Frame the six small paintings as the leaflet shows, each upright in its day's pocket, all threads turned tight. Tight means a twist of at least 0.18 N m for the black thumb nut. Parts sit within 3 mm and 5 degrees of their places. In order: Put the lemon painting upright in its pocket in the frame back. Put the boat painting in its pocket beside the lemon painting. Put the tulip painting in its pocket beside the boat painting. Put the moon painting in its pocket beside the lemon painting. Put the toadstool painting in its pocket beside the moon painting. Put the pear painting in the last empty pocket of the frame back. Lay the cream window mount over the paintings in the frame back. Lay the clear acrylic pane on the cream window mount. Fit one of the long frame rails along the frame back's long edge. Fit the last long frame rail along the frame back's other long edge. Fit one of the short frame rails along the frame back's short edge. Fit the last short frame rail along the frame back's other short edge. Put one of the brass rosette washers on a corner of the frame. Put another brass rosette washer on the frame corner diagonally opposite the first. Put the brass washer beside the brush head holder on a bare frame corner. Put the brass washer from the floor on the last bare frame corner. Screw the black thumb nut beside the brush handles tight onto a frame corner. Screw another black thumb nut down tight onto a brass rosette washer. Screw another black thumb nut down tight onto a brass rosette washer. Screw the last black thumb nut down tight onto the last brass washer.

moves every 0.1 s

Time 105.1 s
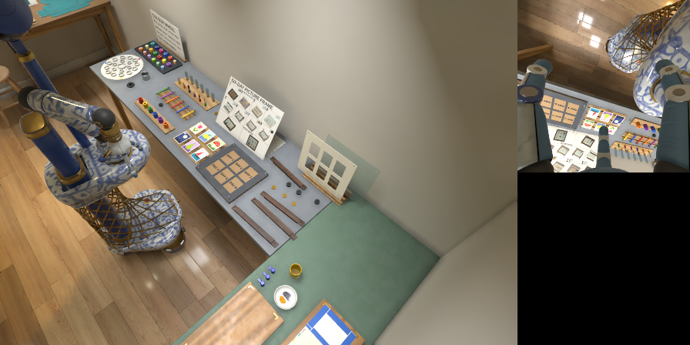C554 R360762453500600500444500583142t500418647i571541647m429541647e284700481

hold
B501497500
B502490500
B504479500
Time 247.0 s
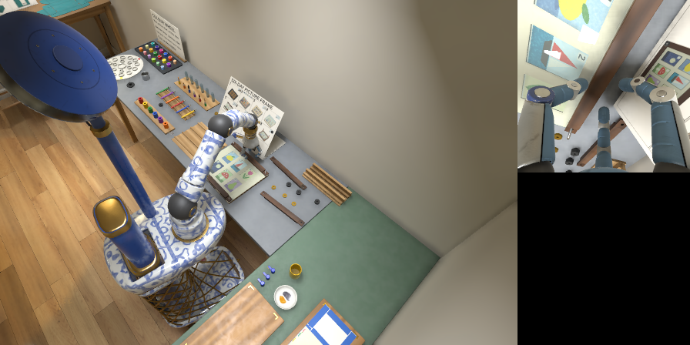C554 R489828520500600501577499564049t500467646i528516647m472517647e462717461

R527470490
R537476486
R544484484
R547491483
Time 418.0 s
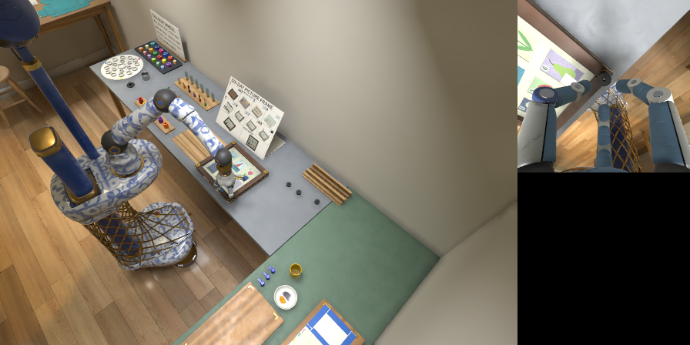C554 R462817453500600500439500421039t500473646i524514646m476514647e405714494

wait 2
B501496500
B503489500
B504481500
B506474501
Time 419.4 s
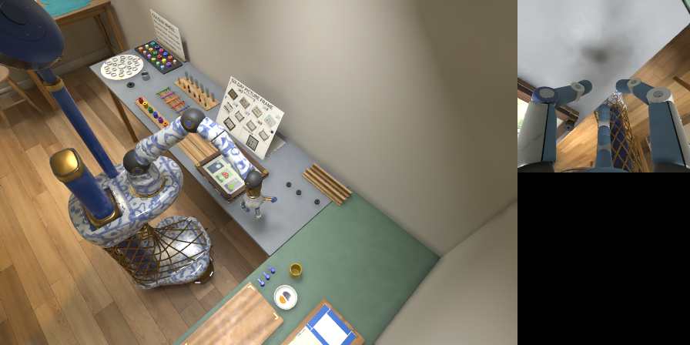C554 R493817425500600500439500421039t500473646i524514646m476514647e439714464

B515433501
B516433501
B516434501
B515436501
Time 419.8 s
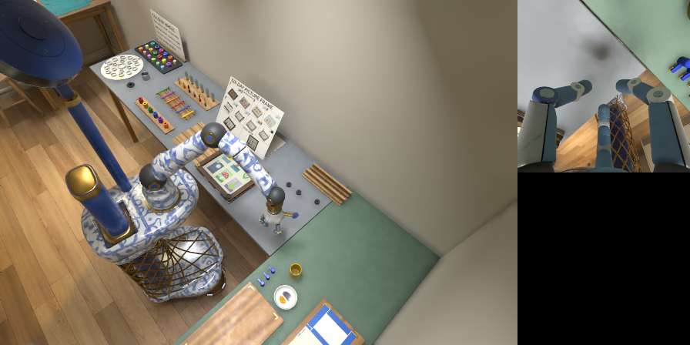C554 R517817404500600500439500421039t500473646i524514646m476514647e460714444

B514438501
B514441500
B513446500
B512452501
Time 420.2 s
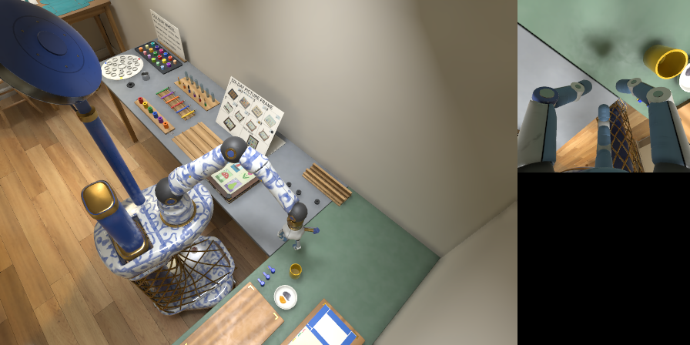C554 R534817389500600500439500421039t500473646i524514646m476514647e479714427

B510457501
B509464501
B507471500
B505478500
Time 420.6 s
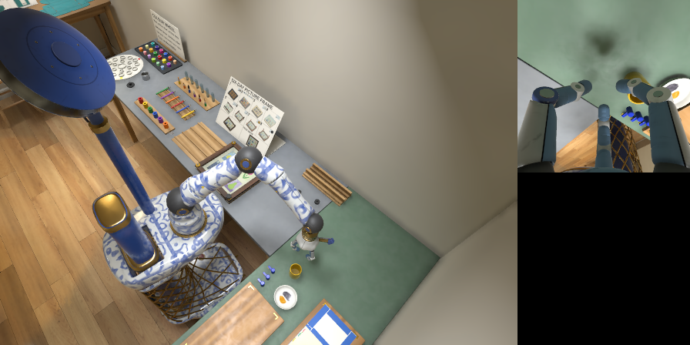C554 R549817376500600500439500420039t500473646i524514646m476514647e491714417

B503486500
B502494500
hold
hold
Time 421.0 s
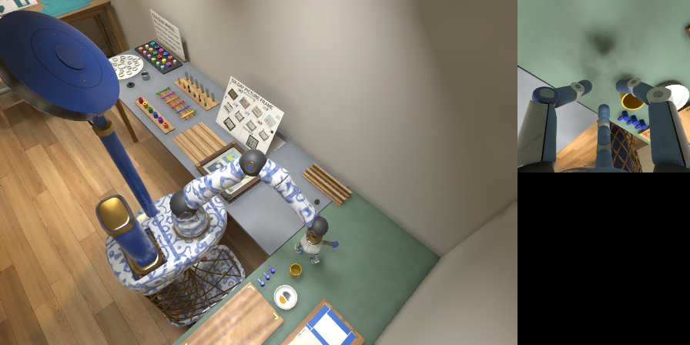C554 R551817374500600500439500420039t500473646i524514646m476514647e494714414

hold
hold
hold
R498500510500490500500
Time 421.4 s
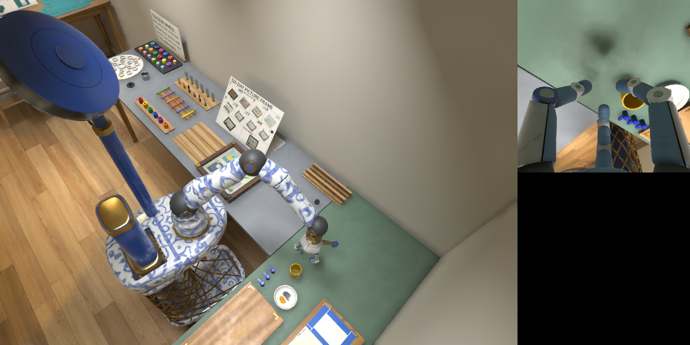C554 R551817374500600500439500420039t500473646i524514646m476514647e494714415

R497501522500478500500
R495503535500466500500
R494504543500458500500
R494505549500452500500
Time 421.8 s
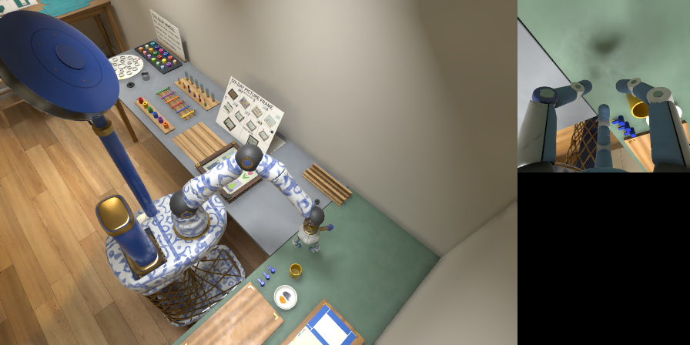C554 R549818387500600500480500402039t500473646i524514646m476514647e490710418

R493505552500449500500
R493506552501448500500
R493507552501448500500
R493507551501449500500
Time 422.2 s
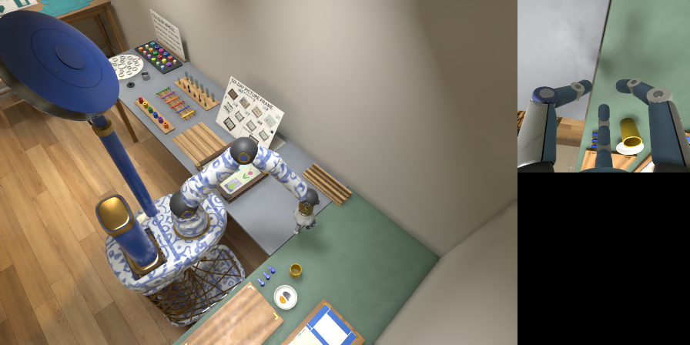C554 R547821406501600500543500410039t500473646i524514646m476514647e486707422

R493507552500449500500
R493507552500448500500
R493508552501448500500
R493508551501449501500
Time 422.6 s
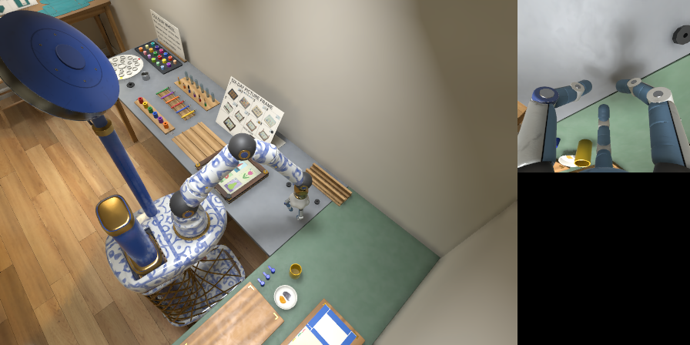C554 R544824431500600500596500473039t500473646i524514646m476514647e484707426

R493508551501449500500
R493509551501449500500
R493509551501449500500
R493509551500449500500
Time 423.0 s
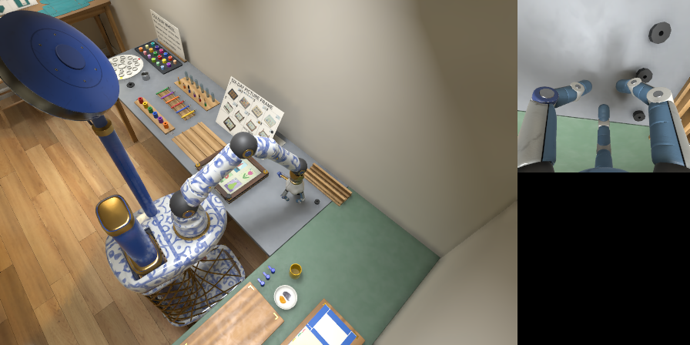C554 R541828452500600500589500546039t500473646i524514646m476514647e486710431

R493510551501449500500
R493510548501451500500
R494509544501456500500
R495507535501465499500
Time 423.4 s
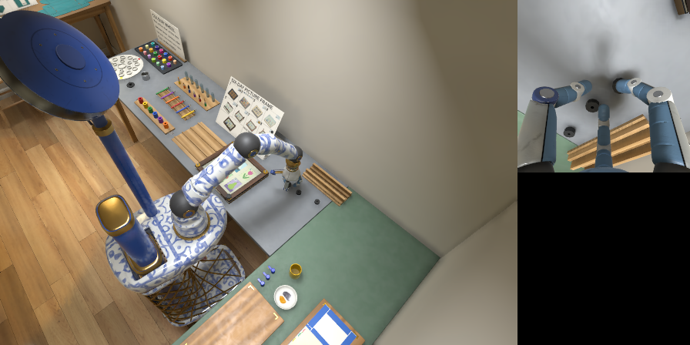C554 R538832472499600500538501593039t500473646i524514646m476514647e488717437

R497505524501475499500
R499503512501487500500
hold
R500500500500500500500
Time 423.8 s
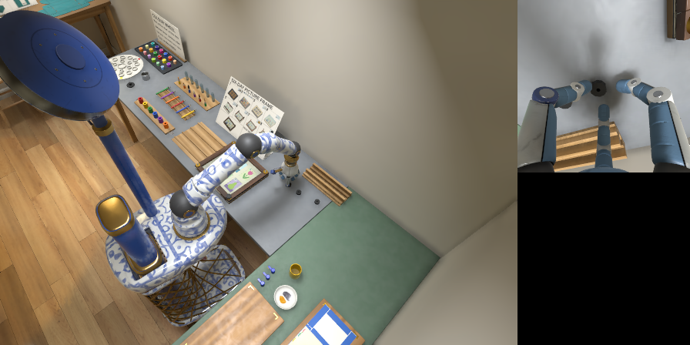C554 R537834479500600500515500599039t500473646i524514646m476514647e489720439

hold
R501500499
R504506497
R507512495
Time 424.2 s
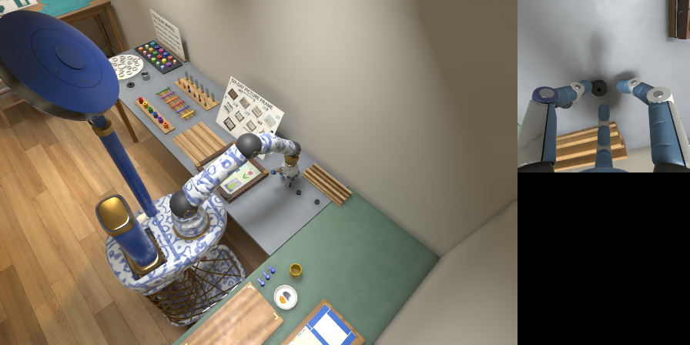C554 R538834479500600500515500599039t500473646i524514646m476514647e490721439

R505515496
R502514498
R500508499
hold
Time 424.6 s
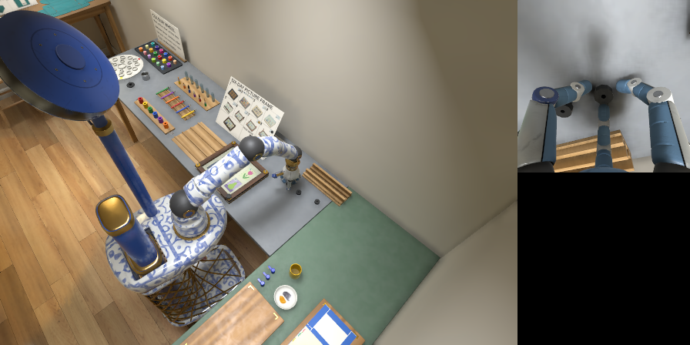C554 R539840477500600500515500599039t500473646i524514646m476514647e492724439

R500500500
R500500500t500501500i498499500m502498500
Rt500507500i493496500m507496500
Rt500511500i490494500m510494500
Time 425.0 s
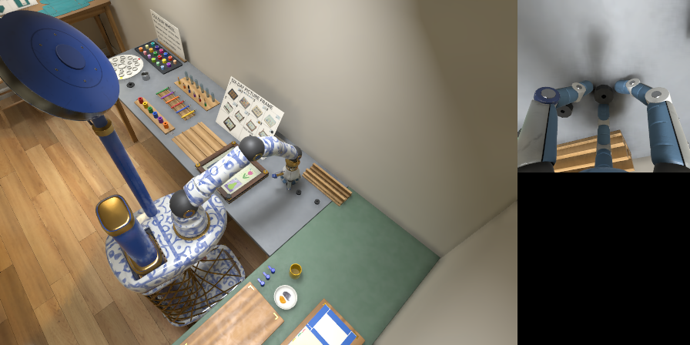C554 R539840477500600500515500599031t500476646i521512646m480512647e492724439

Rt500511501i490494500m510494500
Rt500501500i497498499m504498499
Rt500503498i494497497m507496496
Rt500505495i491495494m510494493
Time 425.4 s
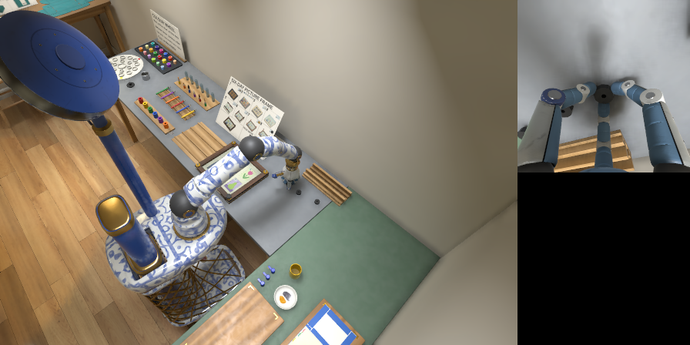C554 R539840477500600500515500599023t500480647i517510647m483510647e492724439

Ri492496495m509495494
Rt500506497m508495496
Ri493497497
hold
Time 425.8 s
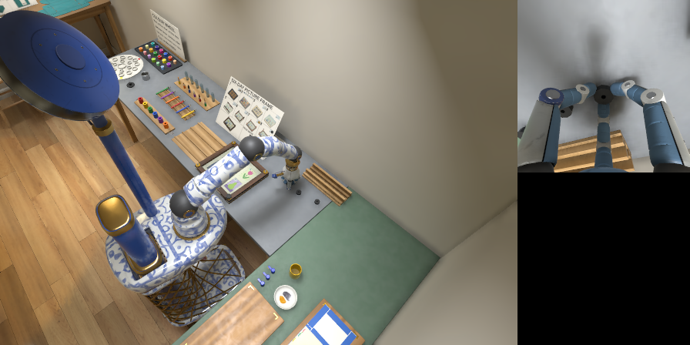C554 R539840477500600500515500599023t500480645i517509645m483509646e492724439

R500498500
R500489500
R499479501
R493470506
